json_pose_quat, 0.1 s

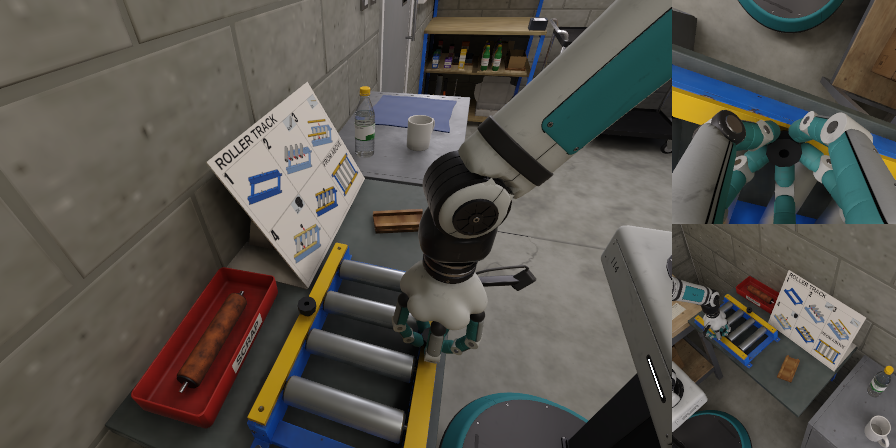R 409 121 78, 0 0 -100, 55 84 0, 22, tips 0 -19 146, 19 -6 146, 12 15 146, -11 16 146, -18 -6 146. Base. Camera 425 426 527, 29 -72 -63, -94 -34 -5
{"arm": {"position": [0.409, 0.121, 0.078], "rotation": [0.001, -0.285, -0.958, 0.002], "gripper": 0.022, "thumb": [0.000, -0.019, 0.146], "index": [0.019, -0.006, 0.146], "middle": [0.012, 0.015, 0.146], "ring": [-0.011, 0.016, 0.146], "little": [-0.018, -0.006, 0.146]}, "base": [0.000, 0.000, 0.000]}

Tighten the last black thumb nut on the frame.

{"arm": {"position": [0.409, 0.121, 0.079], "rotation": [0.001, -0.489, -0.872, 0.002], "gripper": 0.008, "thumb": [0.000, 0.004, 0.132], "index": [-0.013, 0.005, 0.122], "middle": [-0.010, -0.012, 0.121], "ring": [0.008, -0.012, 0.122], "little": [0.013, 0.005, 0.122]}}
